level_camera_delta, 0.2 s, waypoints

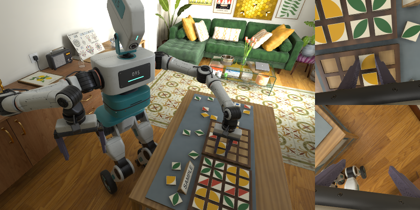R -270 577 499, 0 100 0, -96 0 -27, 128. L 364 778 695, 0 100 0, -93 0 38, 44. Base. Camera 818, 1 57 82, 100 -2 0

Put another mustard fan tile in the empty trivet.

L500500500500500500515 B500500500
